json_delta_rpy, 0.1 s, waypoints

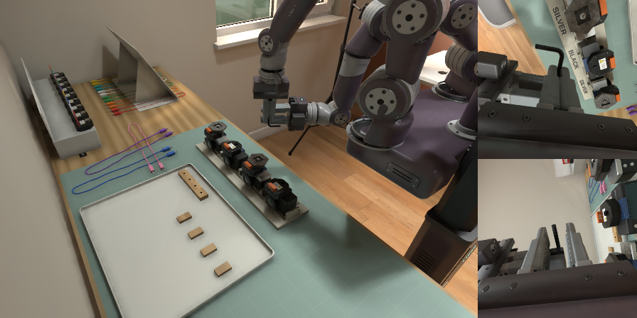R 369 275 195, 55 84 -1, -1 -1 -100, 26. L 337 287 202, 0 0 -100, 55 84 0, 5. Base. Camera -256 793 657, 65 -44 -62, -56 -83 0

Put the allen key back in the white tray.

{"right": {"position": {"x": -5.3, "y": -6.9, "z": -0.1}, "rotation": {"roll": 0.1, "pitch": -0.1, "yaw": -0.3}}, "left": {"position": {"x": 0.0, "y": -0.1, "z": 0.6}, "rotation": {"roll": -0.5, "pitch": 0.5, "yaw": 0.4}, "grip": 0.00}, "base": {"forward": 0.1, "left": 0.0, "turn_left": 0.0}}
